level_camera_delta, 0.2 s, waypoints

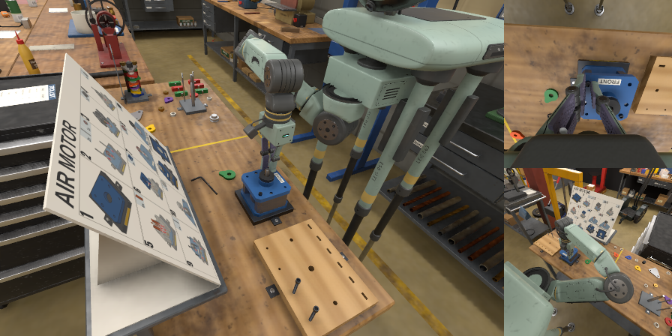R 82 443 550, 1 100 1, 48 0 -88, 8. Base. Camera 524, 4 64 77, 100 -7 0

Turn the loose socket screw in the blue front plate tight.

R498500502500561501498 B500500500
